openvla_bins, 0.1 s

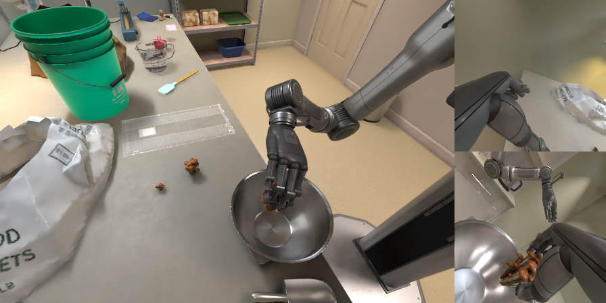R 117 103 525, -31 90 30, 19 36 -91, 62, tips 17 10 148, 25 91 149, 5 90 150, -14 85 145, -32 105 130. L 116 269 180, -57 -10 82, 76 -45 48, 114, tips 18 13 147, 25 -124 148, 5 -124 149, -15 -125 145, -33 -123 122. Camera 652, 4 -67 -74

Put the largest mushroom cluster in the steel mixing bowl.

127 130 129 127 127 129 106 128 128 128 128 128 128 128 128 128 128 128 128 128 128 128 128 128 128 128 128 128 255 128 128 128 128 128 128 128 128 128 128 128 128 128 128 128
